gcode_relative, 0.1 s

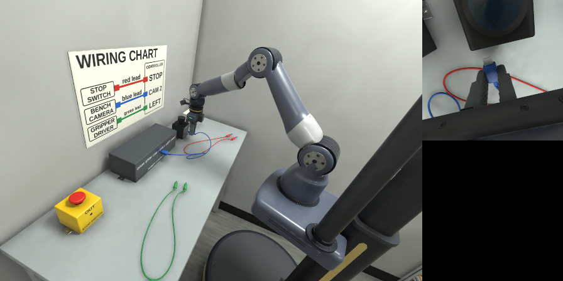R 622 3 61, 0 0 -100, 37 -93 0, 17. Base. Camera 62 679 576, 46 -72 -53, -76 -62 18

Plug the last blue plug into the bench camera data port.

G91 G1 X5.3 Y-3.0 Z-2.3 A-0.1 B0.0 C-0.7 S8.4
